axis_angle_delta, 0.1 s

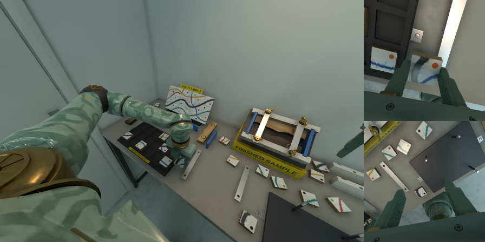R 478 -193 307, 0 1 -100, -39 -92 -1, 64. L 375 231 67, 0 0 -100, 5 -100 0, 45. Base. Head 36 39. Camera 129 50 544, 63 45 -63, 58 -81 0

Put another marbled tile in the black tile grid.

right position: 0.0 0.0 0.0
left position: 0.9 4.9 0.0; rotation: 0.02 0.02 1.00 22.0; gripper: 3.5
